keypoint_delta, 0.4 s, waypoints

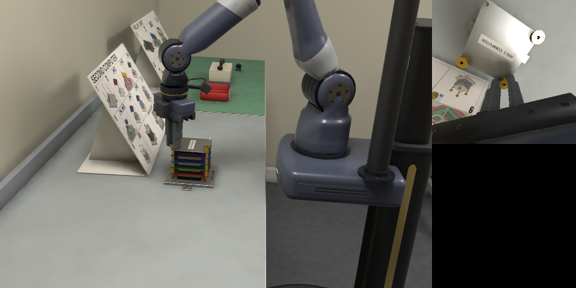R -86 496 1202, 0 100 0, 67 0 -74, 15. Base. Camera 605, 2 38 92, 100 -4 0

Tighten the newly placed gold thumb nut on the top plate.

R499499500528501501472501497 B500500500
